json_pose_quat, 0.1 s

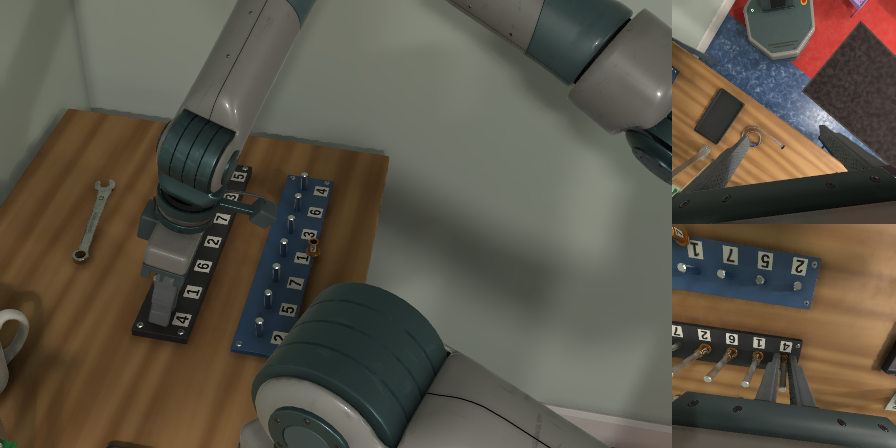R 542 -571 29, 16 -15 -98, 71 71 0, 15. L 666 -67 268, 0 0 -100, 0 100 0, 128. Camera 827 114 842, -46 -58 -67, -81 58 6
{"right": {"position": [0.542, -0.571, 0.029], "rotation": [0.103, 0.380, 0.918, -0.041], "gripper": 0.015}, "left": {"position": [0.666, -0.067, 0.268], "rotation": [0.001, 0.000, -1.000, -0.001], "gripper": 0.128}}

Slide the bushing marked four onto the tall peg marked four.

{"right": {"position": [0.542, -0.571, 0.027], "rotation": [0.102, 0.381, 0.918, -0.040], "gripper": 0.036}, "left": {"rotation": [0.000, 0.000, -1.000, -0.001]}}
